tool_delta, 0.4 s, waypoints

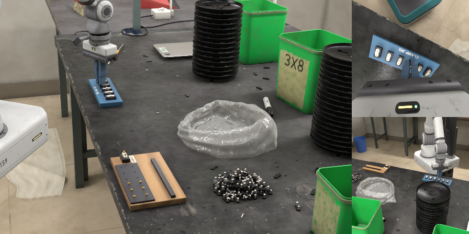R -218 581 1531, 0 100 0, -74 0 67, 4. Camera 1385, 1 42 91, 100 -3 0

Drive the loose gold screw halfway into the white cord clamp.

R497505502500500606497
